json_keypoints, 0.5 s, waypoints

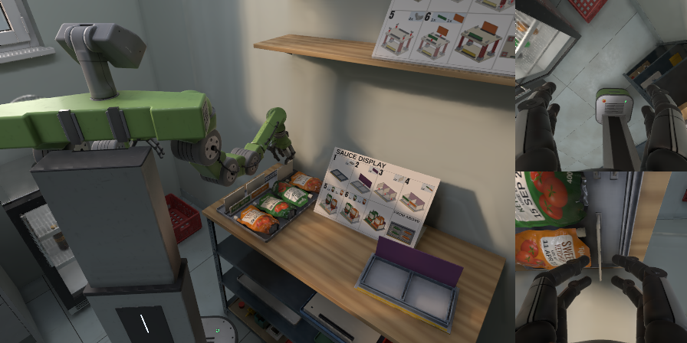R 611 -503 125, 17 -16 -97, 70 72 1, 32, tips 18 -24 146, 18 24 146, -18 23 146, -18 -23 146. L 612 172 186, 0 0 -100, 0 -100 0, 126, tips 18 74 147, 18 -74 147, -18 -74 147, -18 74 147. Base. Camera -743 -384 931, 84 1 -54, -2 -100 -5
{"right": {"points": [590.2, -484.4, 242.1, 592.6, -521.5, 125.2, 628.6, -484.7, 125.6], "thumb": [18.3, -23.8, 146.2], "index": [18.4, 23.7, 146.2], "middle": [-18.4, 23.1, 146.1], "ring": [-18.4, -23.4, 146.3]}, "left": {"points": [611.9, 171.8, 306.0, 611.8, 98.9, 185.9, 611.7, 245.0, 186.0], "thumb": [18.4, 74.0, 146.6], "index": [18.4, -74.1, 146.5], "middle": [-18.4, -74.1, 146.5], "ring": [-18.4, 74.1, 146.5]}, "base": [0.0, 0.0, 0.000]}

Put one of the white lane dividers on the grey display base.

{"right": {"points": [590.8, -488.0, 210.6, 596.5, -520.8, 93.7, 624.0, -492.2, 93.7], "thumb": [18.3, -16.9, 146.2], "index": [18.4, 17.3, 146.2], "middle": [-18.4, 16.7, 146.1], "ring": [-18.4, -16.9, 146.3]}, "left": {"points": [612.1, 171.9, 305.7, 612.1, 98.9, 185.8, 612.1, 245.0, 185.7]}}
